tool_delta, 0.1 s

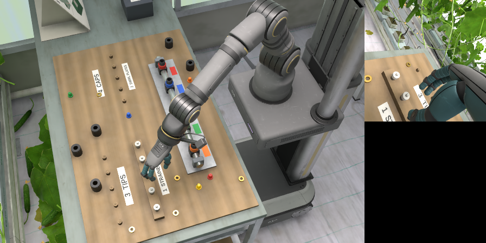R -65 1015 531, 1 100 1, -76 1 -64, 36, tips 12 15 105, 20 64 105, 5 64 105. Base. Camera 1135, 0 82 57, 100 0 0

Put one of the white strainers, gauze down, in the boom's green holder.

R538540535499500496499t500500500i500500500m500500500 B500500500
